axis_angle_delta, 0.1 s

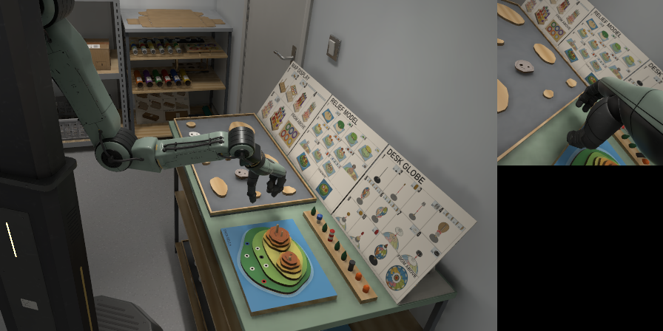R 261 -538 103, 0 0 -100, 77 -63 0, 57, tips 20 18 149, 31 94 150, 8 94 150, -13 49 79. Base. Camera -837 -657 904, 83 13 -54, 21 -97 8

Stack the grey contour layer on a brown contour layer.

position: 4.7 2.4 -0.3; rotation: 0.08 -0.16 0.98 1.0; gripper: 5.7; thumb: 0.0 0.0 0.0; index: 0.0 0.1 0.0; middle: 0.0 0.0 0.0; ring: 0.0 0.0 0.0
base: 0.0 0.0 0.0
